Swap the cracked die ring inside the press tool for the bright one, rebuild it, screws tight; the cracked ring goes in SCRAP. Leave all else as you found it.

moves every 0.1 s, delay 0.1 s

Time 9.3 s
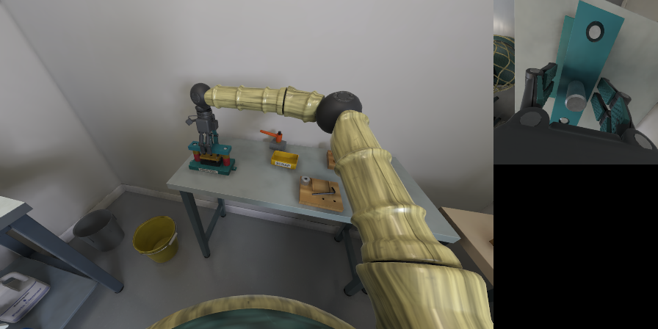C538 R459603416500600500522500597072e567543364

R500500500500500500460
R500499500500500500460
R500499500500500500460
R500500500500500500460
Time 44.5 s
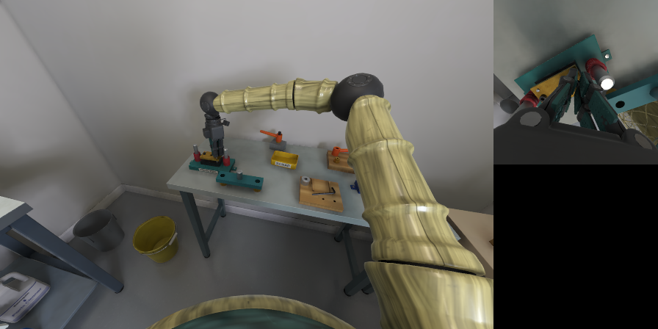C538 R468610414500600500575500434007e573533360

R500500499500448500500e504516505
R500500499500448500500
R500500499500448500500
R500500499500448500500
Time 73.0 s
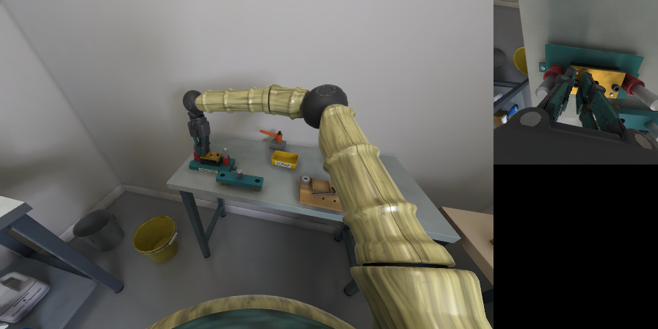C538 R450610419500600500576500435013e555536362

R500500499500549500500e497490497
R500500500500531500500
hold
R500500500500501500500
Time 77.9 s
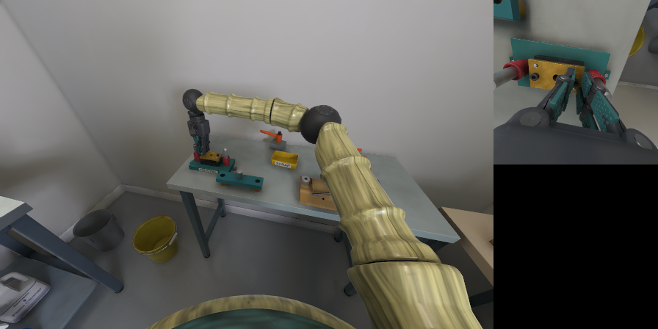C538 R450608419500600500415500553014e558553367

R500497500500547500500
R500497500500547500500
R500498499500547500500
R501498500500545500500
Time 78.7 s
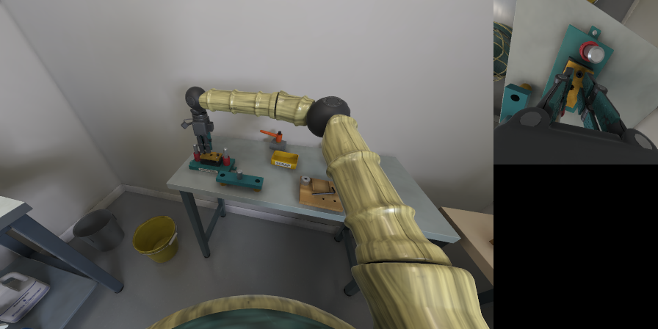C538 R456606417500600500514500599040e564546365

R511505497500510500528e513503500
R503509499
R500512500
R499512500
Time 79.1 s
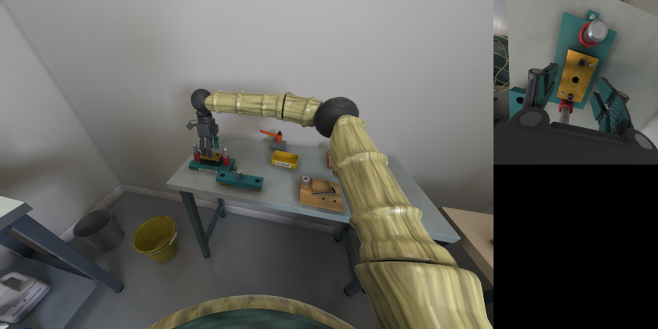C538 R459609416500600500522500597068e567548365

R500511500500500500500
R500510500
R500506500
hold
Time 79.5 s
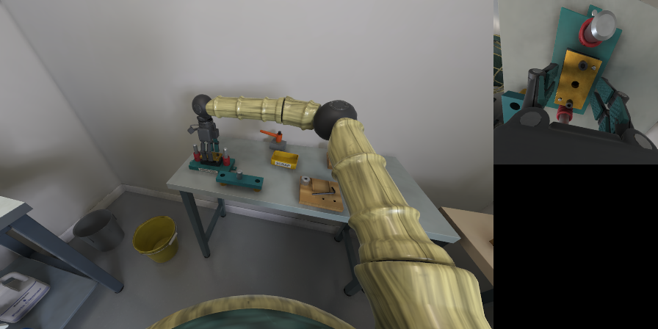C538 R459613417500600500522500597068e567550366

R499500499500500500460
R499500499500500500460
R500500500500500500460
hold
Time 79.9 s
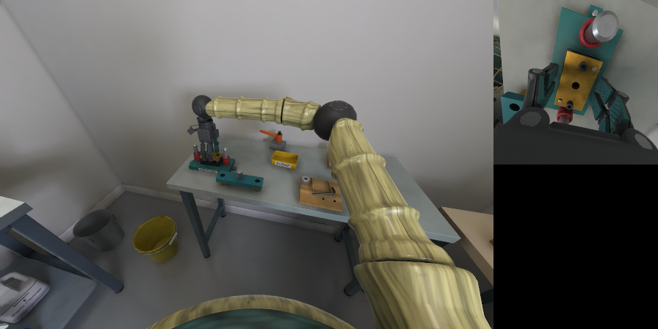C538 R459614417500600500522500597068e567550366

hold
R499499499500500500460
R500499500500500500490
R500499500500500500490
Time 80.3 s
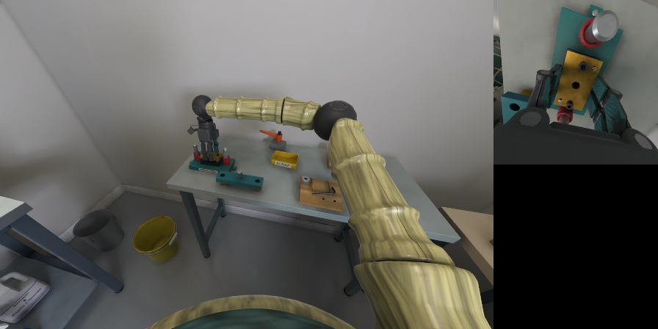C538 R459613416500600500522500597053e567550366

R500499500500500500490
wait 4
R500497500
R500495500
R500493500
R500492500
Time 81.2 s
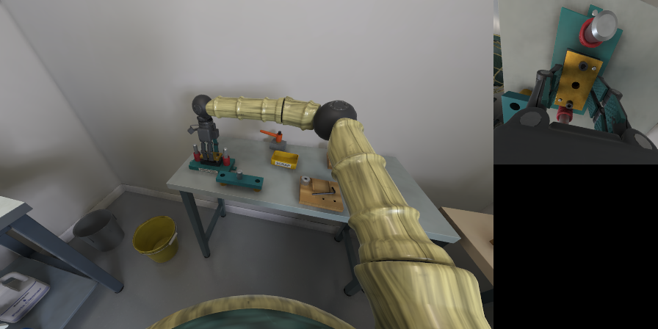C538 R459612417500600500522500597053e567549366

R500492500
R500493500
R500494500
hold
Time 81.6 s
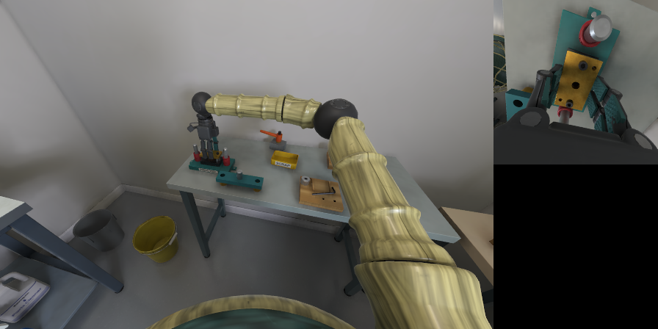C538 R459610417500600500522500597053e567548365

hold
hold
R499491499
R499483498
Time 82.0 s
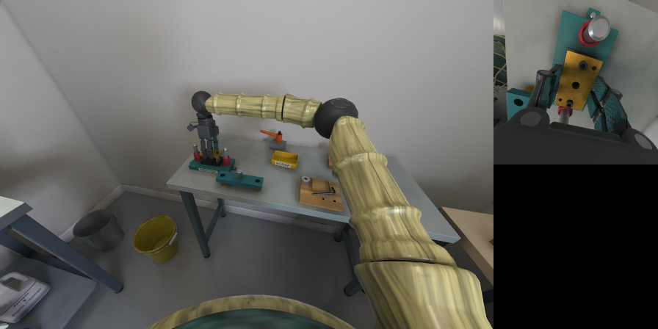C538 R459610417500600500522500597053e567547365

R498483491
R496490481
R492495467
R490497456
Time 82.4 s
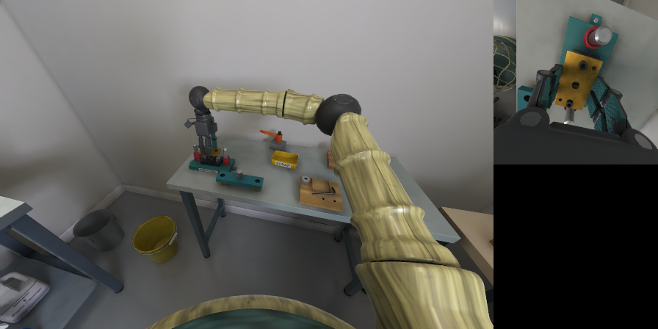C538 R458604411500600500523500597053e568544364

R489499453e504497499
R490504457e502500500
R493517471
R496528484
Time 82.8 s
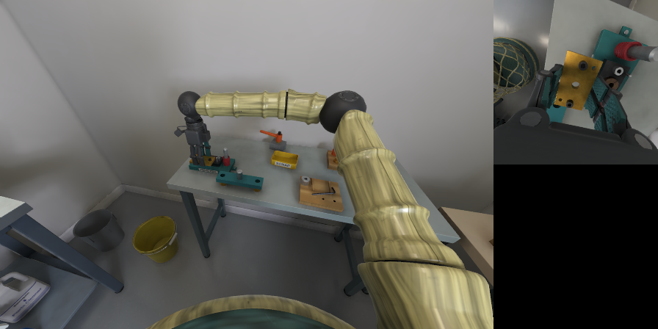C538 R453608391500600501522499597053e569543364

R499536494
R500537499
R500529499
R500518499
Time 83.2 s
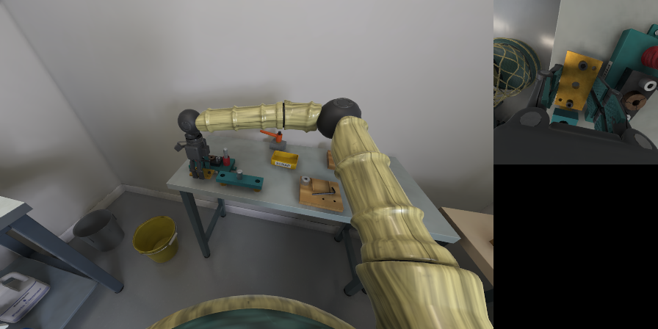C538 R453622389500600500523500597053e569550366

R500510499
R500507500
R500506500
R500505500
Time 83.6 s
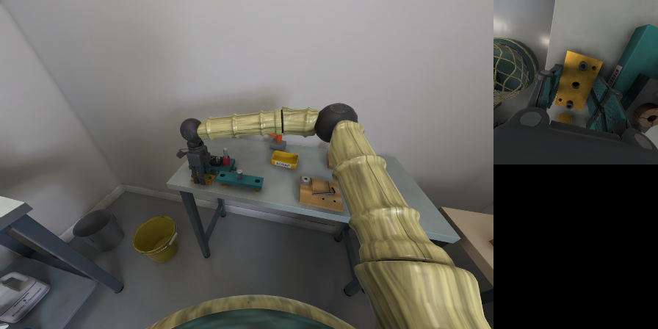C538 R453628389500600500522500597053e569552366

R500502499
hold
hold
R500501500500500500512
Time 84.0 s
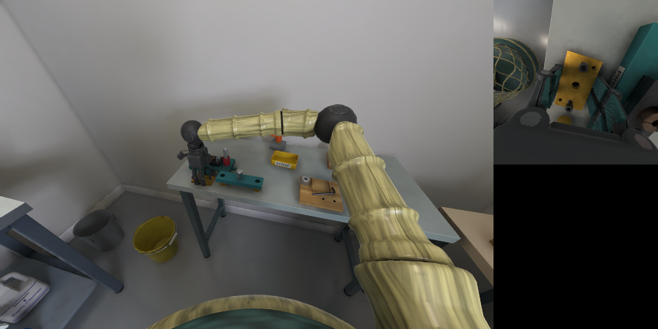C538 R453628389500600500522500597053e569552366

hold
hold
hold
R500498500
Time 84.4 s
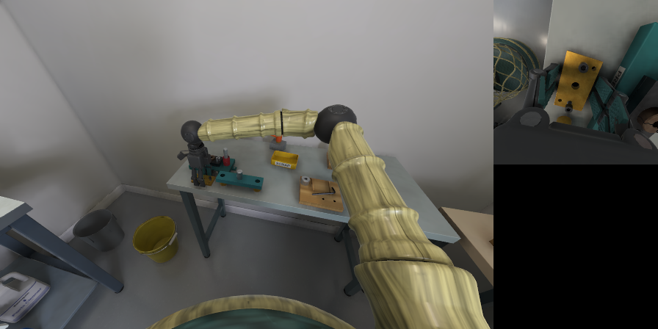C538 R453629389500600500522500597066e569553366

R500492500
R500484500
R500475499
R500470500e501488497
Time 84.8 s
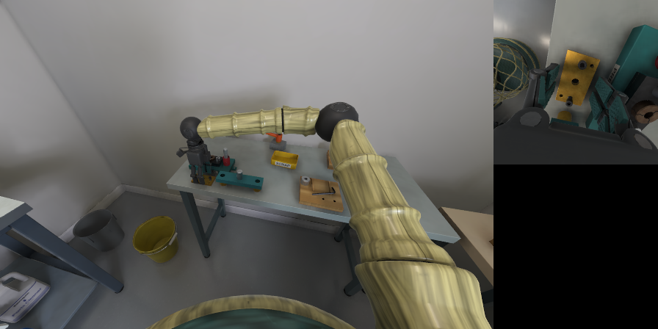C538 R453622389500600500522500597066e569549365

R500465503e500487497
R501465508
R505475521
R508488534500500500482
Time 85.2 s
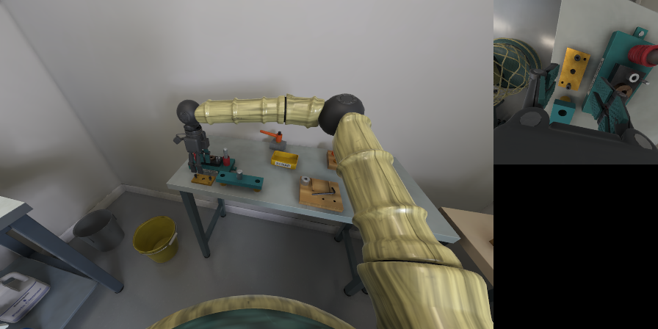C538 R454608394500600500522500597066e570544365

R510497544
R510500546
R509503538
R506507527
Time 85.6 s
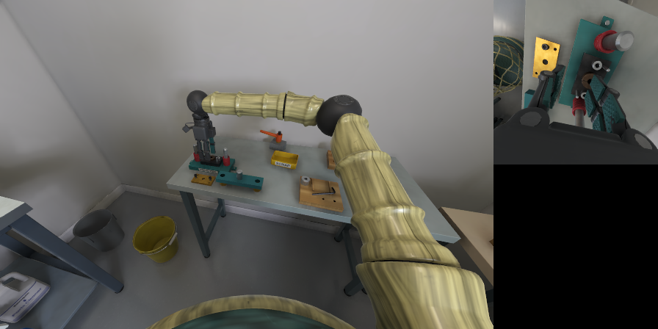C538 R458608412500600499522501597048e568546365

R503513515
R501517506
R500517501
R500514499501500500500
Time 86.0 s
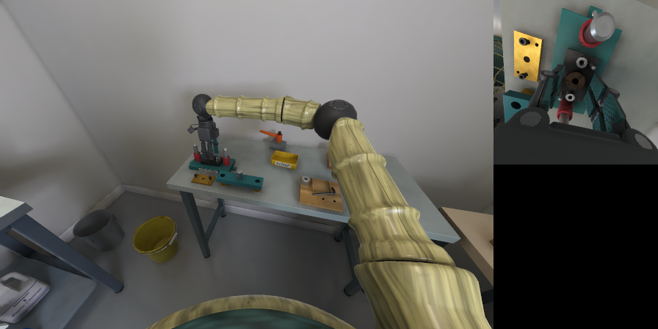C538 R459614417500600499522501597048e567550366

R499508499
hold
hold
R500500500500500500460
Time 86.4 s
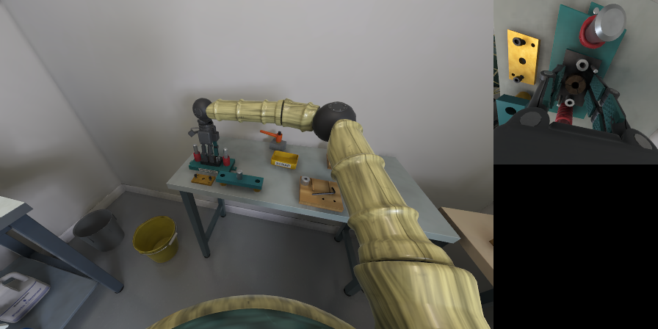C538 R459616417500600500522500597048e567551366

R500500500500500500460
R500500499500500500460
R500500500500500500466
hold
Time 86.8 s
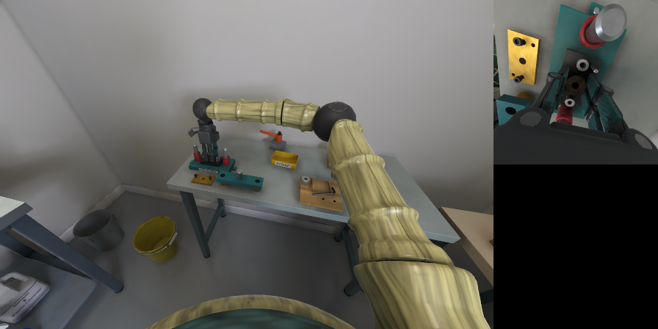C538 R459616417500600500522500597033e567551366

hold
R500496500
R500492500
R500488500
R500483500
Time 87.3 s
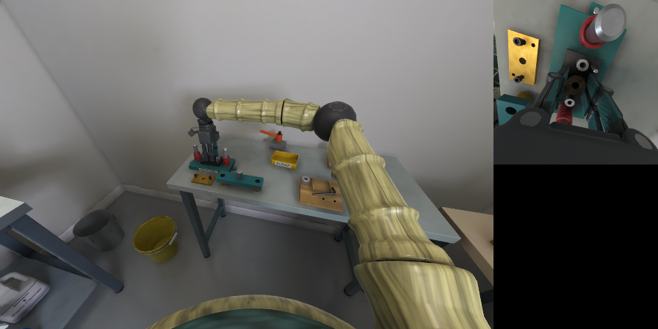C538 R459616416500600499522501597033e567550365

R500478500
R500471499e499489498
R499465499e499487497
R499466499
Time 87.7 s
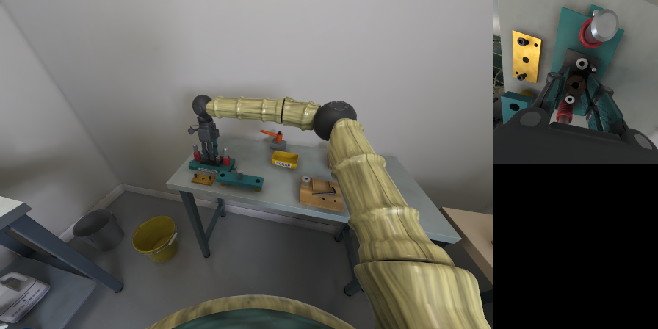C538 R459609416500600499522501597033e567548365

R500483499
R500500501
hold
hold
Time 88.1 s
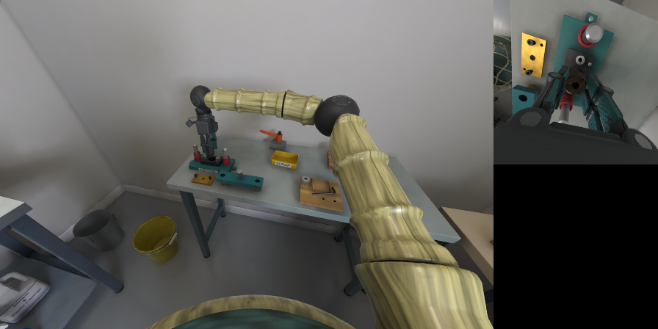C538 R459605417500600500522500597033e567546365

hold
hold
hold
R500500499
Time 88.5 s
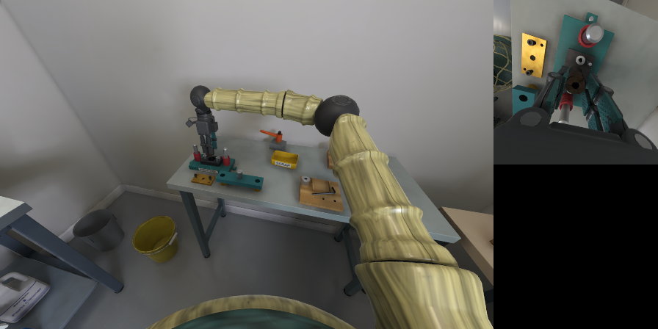C538 R459605417500600500522500597033e567546365

hold
hold
hold
R500489500
R500478500501499500500
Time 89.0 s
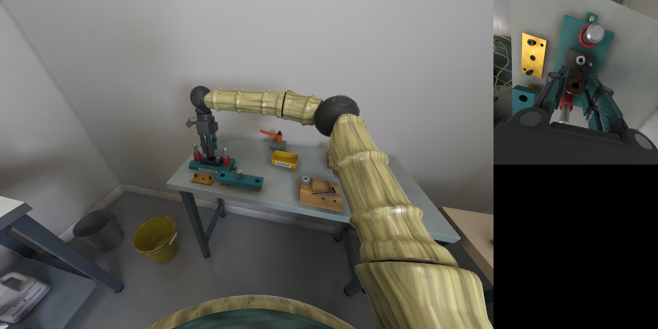C538 R459605416500600500522500597033e567545365

R503469500505495500500
R509466500509489499500
R521473502511486499500
R532483503512486500500
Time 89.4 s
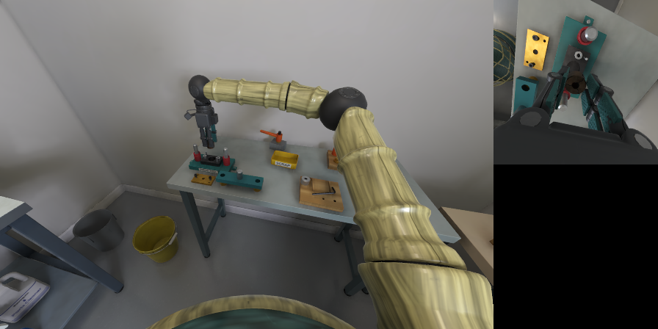C538 R462592417500600509511491599033e573537362

R541492504511486500500
R544495504511486500500
R545497504512486499500e552503487
R545497504512485499500
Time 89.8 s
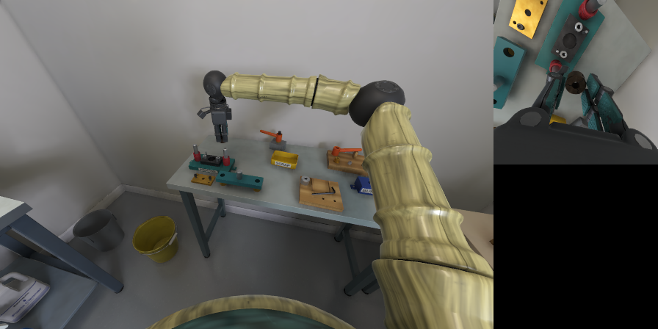C538 R482589419496595530487470595033e595536356

R545497505511485499500
R545496505511486499500
R542497503509487499500
R538498502505488498500
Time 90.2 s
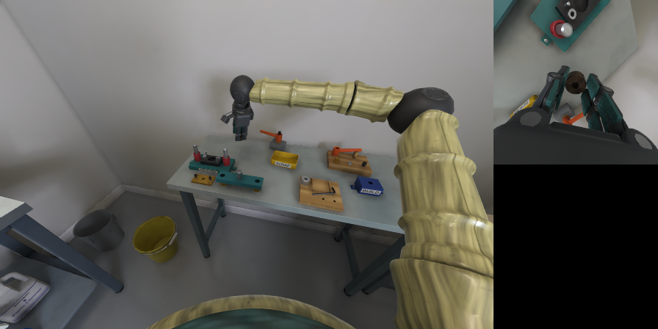C538 R499588421490590542469457585033e618539348

R538500503499487496500e531511485
R539501503493486495500
R541502503490486494500
R541501502490486493500
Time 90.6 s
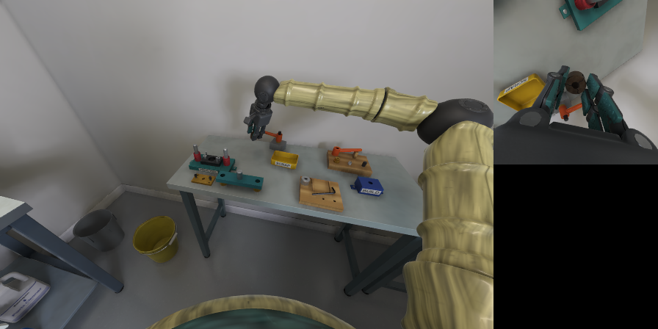C538 R519589422487593534447465577033e629543341

R540500502490486493500
R541501502490486492500
R540501502490486492500e507504496
R537502502490486493500e505506498
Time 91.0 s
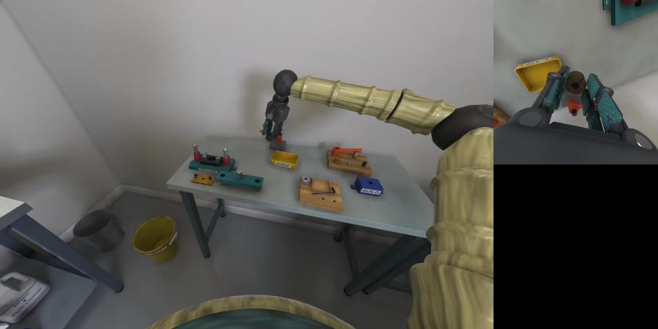C538 R535589423491598519430480569033e635544338

R533503502490486493500
R528504502490487493500
R520508501492490494500
R514510501495493496500
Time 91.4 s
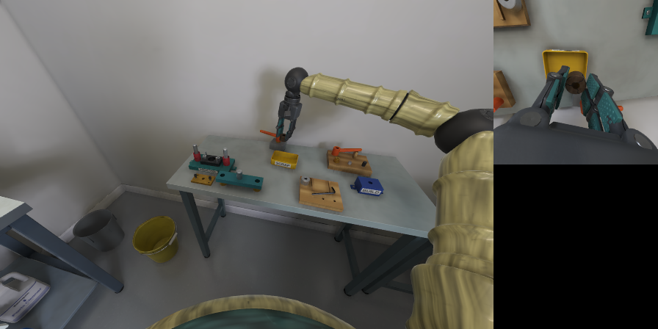C538 R550592424498600502416497553033e635546338

R507507500
R502501499500499499500
R499499499
hold
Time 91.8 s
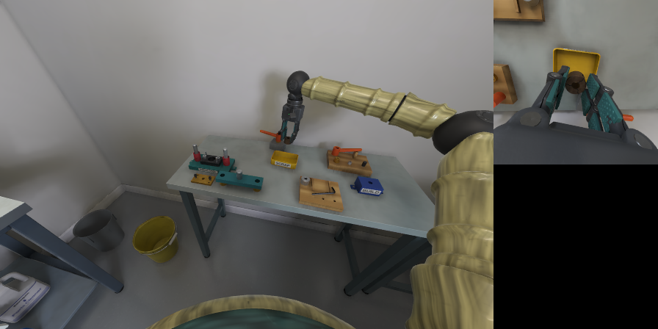C538 R552594424500600500414500551033e635546338

hold
hold
R499498500
hold
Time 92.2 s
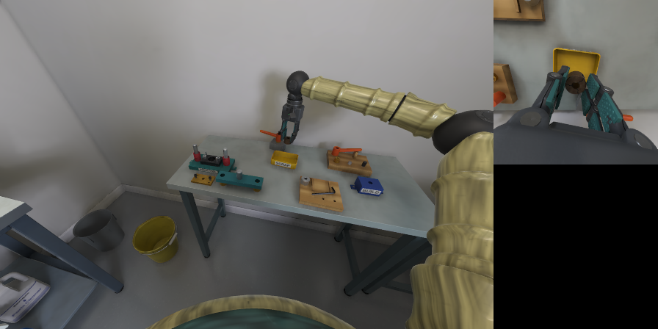C538 R552594424500600500414500551033e635546338

hold
hold
R500508499
R500519499
R501533500
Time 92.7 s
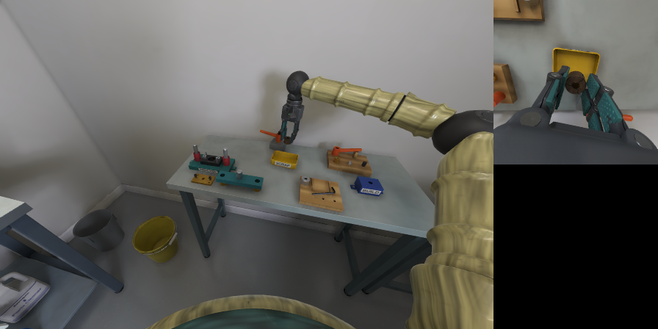C538 R552598424500600500414500551033e636548339

R501542500
R500542500
R500536500e503517502
R500527499e502515502
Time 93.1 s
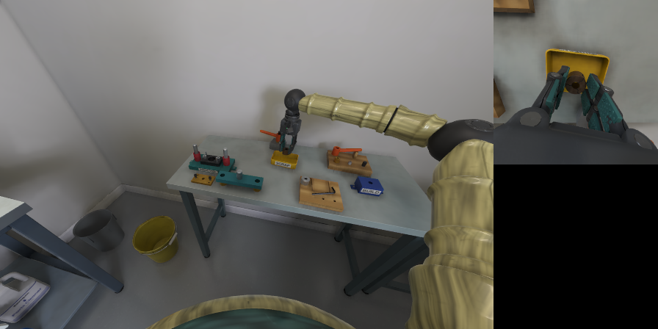C538 R553614424500600500414500551033e637555339

R500520499
R500513499
R499507499
R499502500
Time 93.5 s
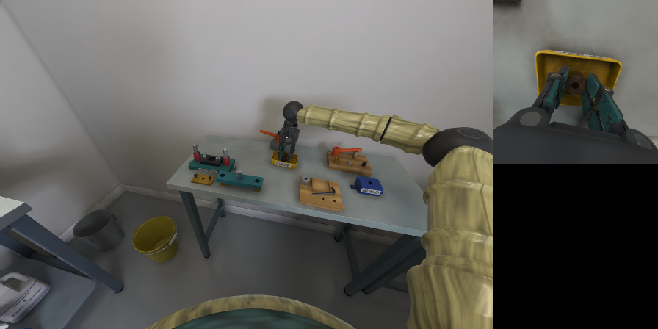C538 R553623424500600500414500551033e637558340

hold
R500500500
hold
R500501499500500500510
hold
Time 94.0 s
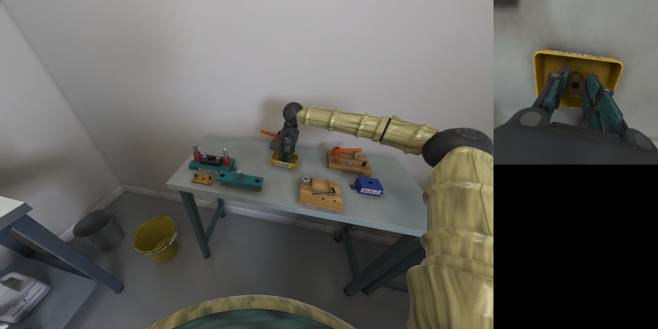C538 R553623424500600500414500551033e637558340

hold
hold
R499498500
R499491500
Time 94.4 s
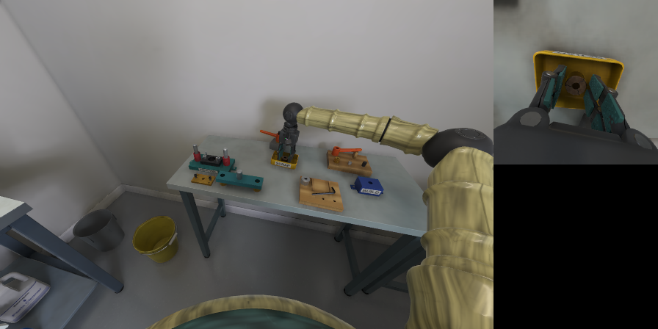C538 R553623424500600500414500551044e637558340

R499482500
R499473500500501500500
R499466499500503500500
R500458498500505500500
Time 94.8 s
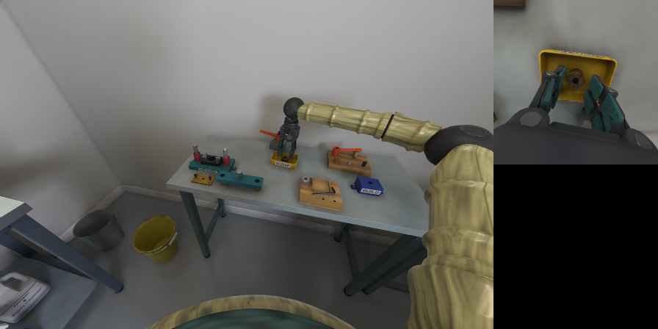C538 R553614424500600500414500552044e637554339

R501454495500506500500
R504459485500507499500
R507468474500508499500e515492485
R511481463500508500500e523498479
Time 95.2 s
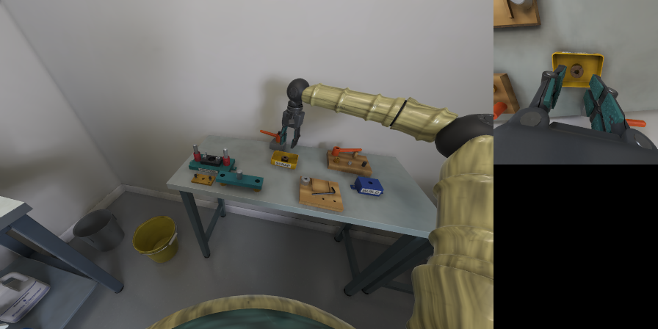C538 R554596419500600500420500560044e641547334

R513493455499507500526
R513498452499506500500
R513500452499506500500
R513501452499507500500
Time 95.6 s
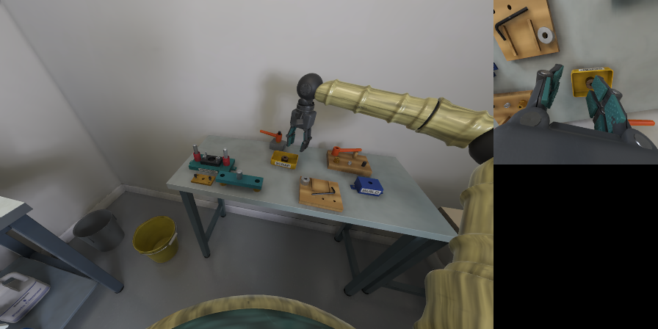C538 R560593400500600501427500568070e653547322

R513505453499507500500
R511514462499507500500e522513476
R507523473499507500500
R503524486499505500500
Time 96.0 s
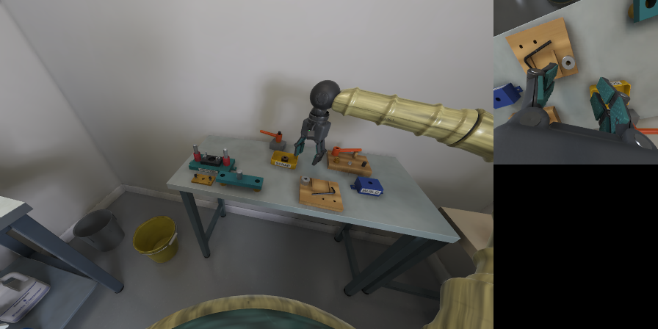C538 R565598381500600501436500577070e662552312

R501518495499503500500
R500510498
hold
hold
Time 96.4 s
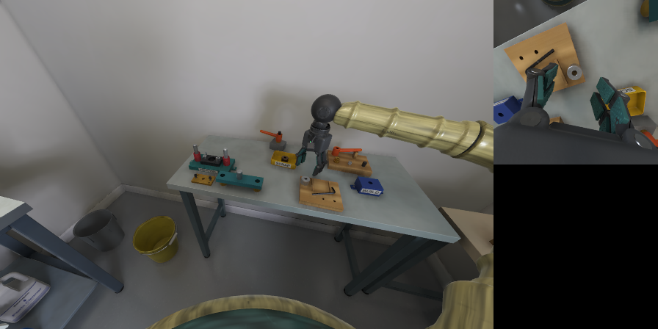C538 R566604380500600500438500578070e663553311

hold
R500508499500500500486
R501516499
R501521499
